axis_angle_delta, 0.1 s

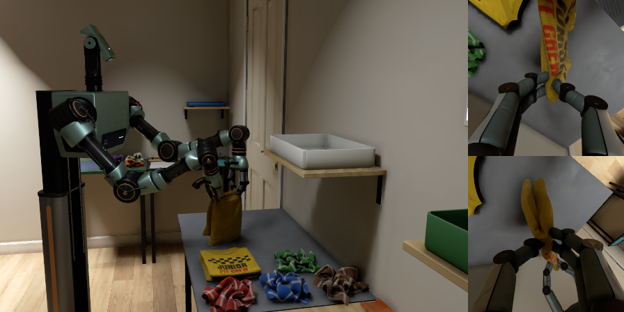R 553 -36 967, 3 55 -83, -71 60 36, 1, tips 0 -8 146, 12 11 146, -12 10 148. L 623 65 968, -1 -11 -99, -82 58 -6, 2, tips 0 16 145, 12 -2 146, -12 -3 147. Base. Camera 841 -1565 1413, -14 97 -18, 99 14 1

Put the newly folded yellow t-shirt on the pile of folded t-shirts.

right position: 0.0 -0.1 0.0; rotation: 0.56 -0.46 -0.68 0.1; gripper: 0.0; thumb: 0.0 2.6 -1.5; index: 0.0 -1.7 -0.8; middle: 0.0 -2.3 -1.2
left position: 0.0 0.0 0.0; rotation: 0.60 -0.39 -0.70 0.1; gripper: 0.0; thumb: 0.0 -2.4 -1.2; index: 0.0 1.9 -1.0; middle: 0.0 2.0 -1.1
base: 0.3 2.4 -5.9
